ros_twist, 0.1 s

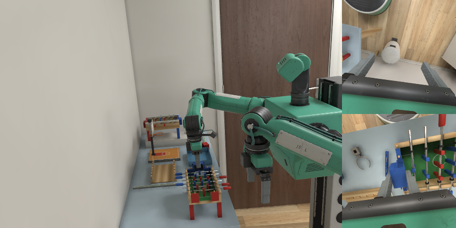R 499 -97 908, -5 0 -100, 6 100 0, 31. L 395 436 1072, 0 0 -100, 0 100 0, 110. Base. Camera 665 1196 1550, -4 -96 -28, -99 7 -9

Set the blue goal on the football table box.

right_twist: {linear: {x: -0.006, y: 0.001, z: -0.020}, angular: {x: -0.01, y: -0.24, z: 0.00}}
right_gripper: {position: 0.026}
left_twist: {linear: {x: 0.000, y: 0.000, z: 0.000}, angular: {x: 0.00, y: 0.00, z: 0.00}}
left_gripper: {position: 0.110}
cmd_vel: {linear: {x: 0.000, y: 0.000}, angular: {z: 0.00}}
